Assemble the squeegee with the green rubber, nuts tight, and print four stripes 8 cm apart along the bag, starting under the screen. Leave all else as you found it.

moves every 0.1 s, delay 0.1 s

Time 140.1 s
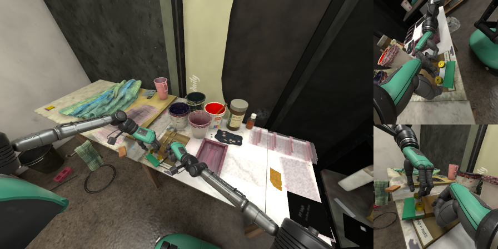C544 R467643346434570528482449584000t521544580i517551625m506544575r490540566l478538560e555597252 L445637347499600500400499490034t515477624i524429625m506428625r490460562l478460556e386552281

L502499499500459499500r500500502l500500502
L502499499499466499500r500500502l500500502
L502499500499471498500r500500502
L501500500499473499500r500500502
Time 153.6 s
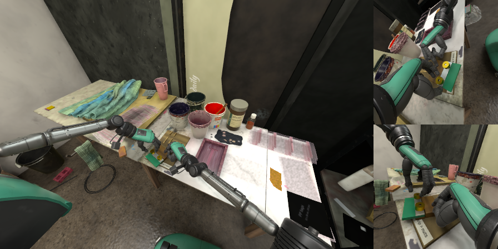C544 R467643346434570528482449584000t521544580i517551625m506544575r490540566l478538560e555597252 L445637347499600499406499467033t515477624i524429625m507429625r490459563l478460557e384551279

L501500499500466499500
Ri500500499 L502499499500471499500r500500502
L501500499499473499500l501500501
L501500499499473499500
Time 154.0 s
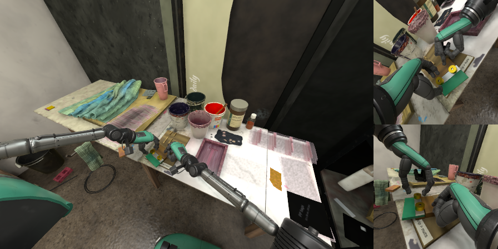C544 R467643346434570528482449584000t521544580i517551625m506544575r490540566l478538560e555597252 L445637346500600499430499429033t515477624i524429625m507429625r490459565l478461558e381547275

L501500500499472500500
L501500501499470500500l500500501
L501501501499469500500
Ri499499499 L501501501500464500500
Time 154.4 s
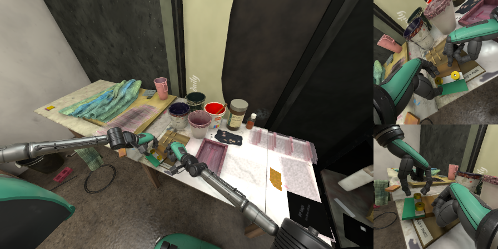C544 R467643346434570528482449584000t521544580i517551625m506544575r490540566l478538560e555597252 L446637346500600499465499406033t515477624i524429625m507429625r490459566l479461559e381549274

L501500502500454500500
L501500503499447500500
L500501503499443500500
L500503502499443500500
